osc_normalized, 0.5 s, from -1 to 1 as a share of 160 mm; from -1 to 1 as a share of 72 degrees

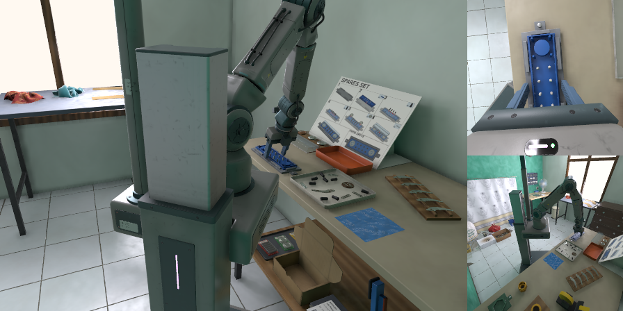R 506 -48 27, 25 23 -94, 68 -73 0, 66. Base. Camera -671 -269 533, 87 29 -40, 33 -95 2

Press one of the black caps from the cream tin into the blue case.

[-0.141, -0.320, 0.264, -0.090, 0.063, 0.258, -0.13, 0.000, 0.000, 0.000]
